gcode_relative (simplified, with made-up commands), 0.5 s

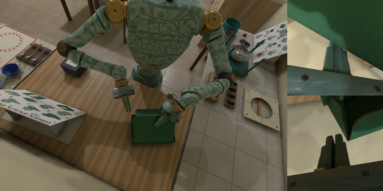R 499 -156 921, 91 31 -27, -30 95 8, 3. L 572 -3 924, 47 -58 -66, 29 81 -50, 0. Base. Camera 746 -153 1587, -45 10 -89, -1 99 12

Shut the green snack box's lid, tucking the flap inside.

T1 G91 G1 X-3.7 Y46.9 Z35.1 A7.7 B9.2 C16.6 S0.0
